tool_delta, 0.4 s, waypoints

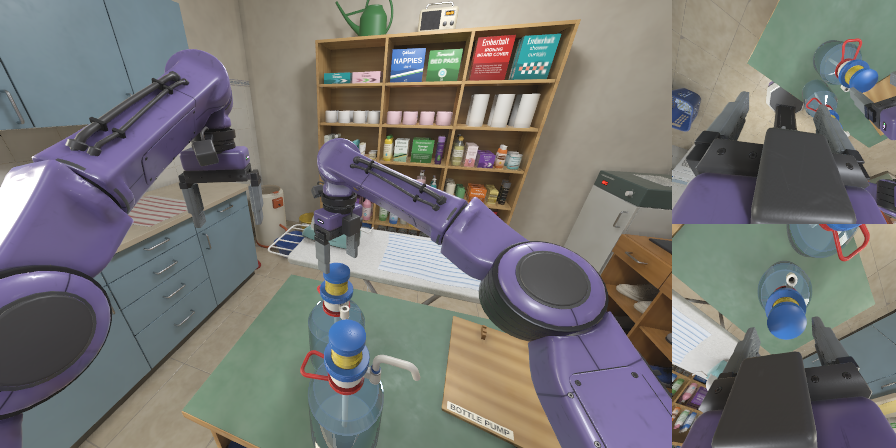R 6 312 458, 0 100 0, -73 0 -68, 76. L -196 191 412, 0 100 0, 99 0 12, 94. Base. Camera 639, 0 44 90, 100 0 0

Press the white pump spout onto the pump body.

R614402495500500529500 L500501500 B500500500
